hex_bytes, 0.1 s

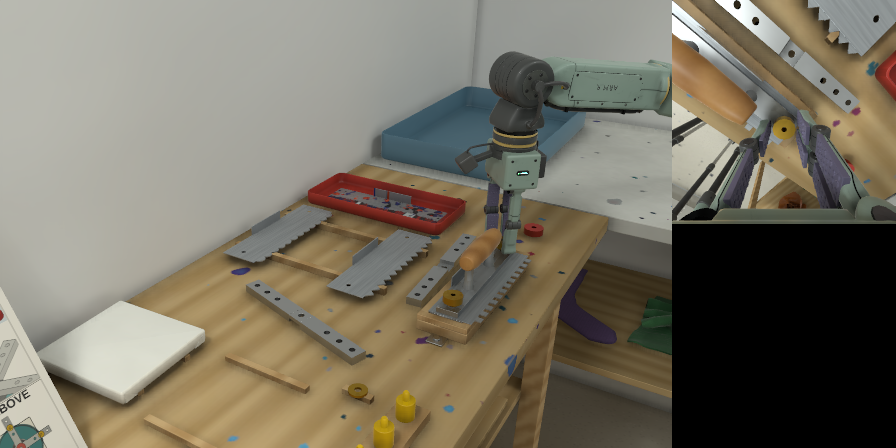R 262 486 988, 0 100 0, -15 0 99, 33. Base. Camera 1366, 0 43 90, 100 0 0

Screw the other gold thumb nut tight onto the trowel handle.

7FA8038027FD7FD548B9A800800800
